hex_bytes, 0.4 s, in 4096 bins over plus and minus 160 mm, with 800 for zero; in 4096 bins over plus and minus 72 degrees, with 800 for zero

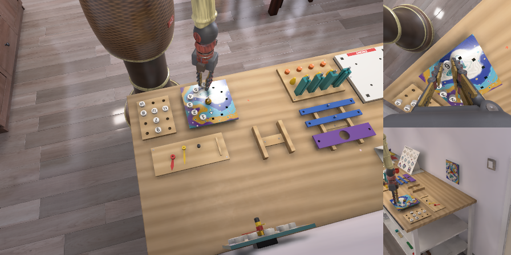R 33 826 629, 0 100 0, 91 0 -40, 24. Base. Camera 884, -2 89 45, 100 3 0

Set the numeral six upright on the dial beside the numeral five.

80880186A800800800E4F800800800
